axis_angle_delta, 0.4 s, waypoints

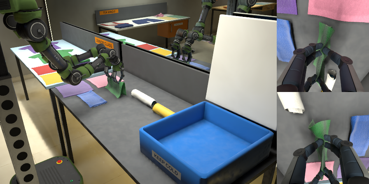R 651 -80 919, -6 0 -100, -100 -1 6, 0, tips 0 -8 145, 12 9 147, -12 9 146. L 660 55 920, -7 1 -100, 100 1 -7, 0, tips 0 8 145, 12 -8 146, -12 -8 146. Base. Camera -220 -1617 1644, 51 75 -42, 81 -58 -4

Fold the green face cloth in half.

right position: -5.0 0.1 1.9; rotation: -0.06 1.00 0.01 3.2; gripper: 0.0; thumb: 0.0 2.6 -1.5; index: 0.0 -2.0 -1.0; middle: 0.0 -1.8 -0.9
left position: -5.2 0.2 1.8; rotation: -0.02 1.00 -0.01 3.1; thumb: 0.0 -2.4 -1.5; index: 0.0 1.8 -0.9; middle: 0.0 1.9 -0.9
base: 0.0 0.0 0.0
